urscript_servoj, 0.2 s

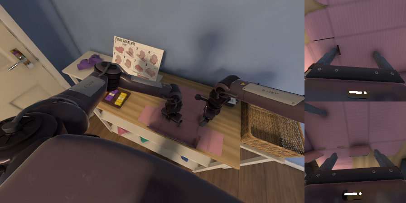R joints 90 18 -120 73 -60 9 57, 541 -119 75, 0 1 -100, 100 0 0, 108. L joints 70 22 -103 85 -62 -22 136, 467 59 16, 14 -3 -99, -24 -97 0, 109. Torso joints 804. Base. Camera 116 31 704, 52 24 -82, 42 -91 0
servoj([1.5640, 0.3154, -2.0989, 1.2658, -1.0500, 0.1490, 0.9898]) # right
rq_move(4) # right
servoj([1.2228, 0.3846, -1.7959, 1.4757, -1.0804, -0.3892, 2.3689]) # left
rq_move(1) # left
set_torso([0.804])
set_base([0.000, 0.000, 0.0000])

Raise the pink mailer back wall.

servoj([1.5435, 0.2977, -2.1174, 1.2392, -1.0274, 0.1467, 0.9797]) # right
servoj([1.2069, 0.3776, -1.8106, 1.4557, -1.0534, -0.3936, 2.3463]) # left
rq_move(0) # left
set_torso([0.800])
set_base([0.000, 0.000, 0.0002])
